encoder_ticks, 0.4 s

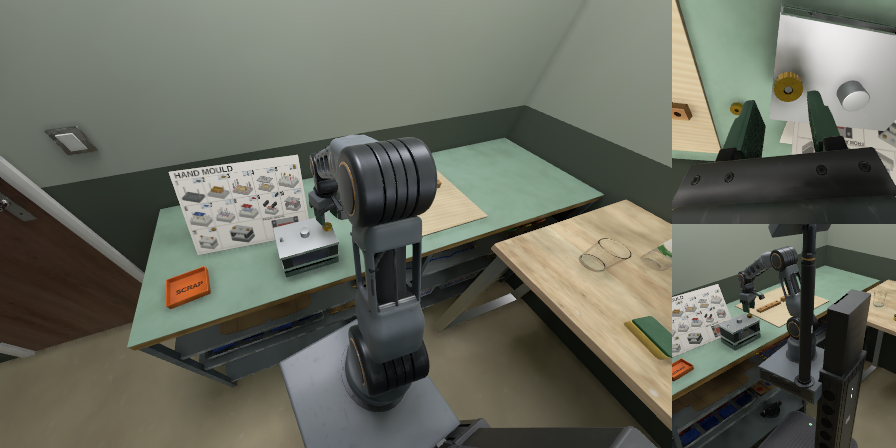R joints 12 16 108 0 55 158, 470 -85 173, 0 0 -100, -18 98 0, 46. Torso joints 529. Base. Head -28 48. Camera 9 129 696, 59 -31 -74, -47 -88 0
2182,2234,3282,2050,2678,3841,46,529,0,0,2048,1729,2593

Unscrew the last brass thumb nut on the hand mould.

2176,2227,3303,2050,2664,3926,46,529,0,0,2048,1730,2593
